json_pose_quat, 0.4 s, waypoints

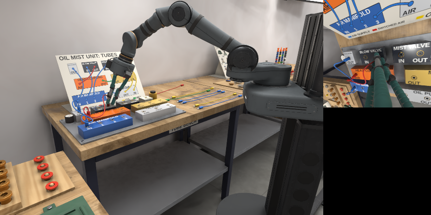R 748 116 885, 36 17 -92, -4 -98 -20, 15. Base. Camera 253 963 1184, 26 -91 -33, -96 -28 0
{"arm": {"position": [0.748, 0.116, 0.885], "rotation": [0.095, -0.979, 0.037, -0.179], "gripper": 0.015}, "base": [0.000, 0.000, 0.000]}

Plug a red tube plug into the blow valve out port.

{"arm": {"position": [0.748, 0.115, 0.873], "rotation": [0.100, -0.981, -0.026, -0.162], "gripper": 0.000}}
